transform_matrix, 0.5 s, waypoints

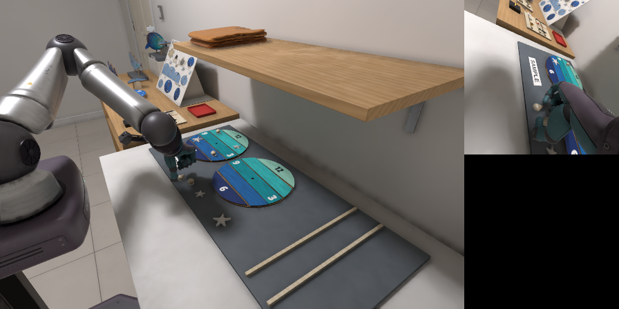R 393 104 37, 0 0 -100, 57 82 0, 19, tips 17 23 106, 17 71 108, 7 44 74, -10 40 66, -22 39 59. Base. Camera 224 -547 492, 41 75 -52, 86 -50 -4
matrix: -0.822 0.570 -0.003 0.393 0.570 0.822 -0.004 0.104 0.000 -0.005 -1.000 0.037; gripper: 0.019; thumb: 0.017 0.023 0.106; index: 0.017 0.071 0.108; middle: 0.007 0.044 0.074; ring: -0.010 0.040 0.066; little: -0.022 0.039 0.059
base: 0.000 0.000 0.000

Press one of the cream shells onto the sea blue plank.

matrix: -0.817 0.577 0.009 0.400 0.577 0.817 0.004 0.111 -0.005 0.008 -1.000 0.026; gripper: 0.015; thumb: 0.017 0.024 0.106; index: 0.017 0.068 0.108; middle: 0.005 0.044 0.074; ring: -0.011 0.040 0.066; little: -0.021 0.039 0.059
